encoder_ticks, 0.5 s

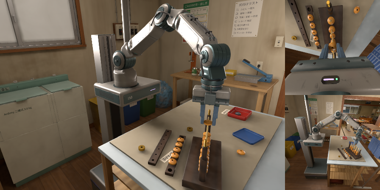R joints -5 53 -31 73 28 62 38, 673 -135 195, 0 0 -100, 92 38 0, 27. Torso joints 598. Base. Camera 901 -669 489, -68 66 -33, 70 71 -4
1990,2646,1691,2879,2365,2754,2484,27,598,0,0,2048

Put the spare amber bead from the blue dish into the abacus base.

1996,2675,1705,2889,2375,2714,2475,11,598,0,0,2048
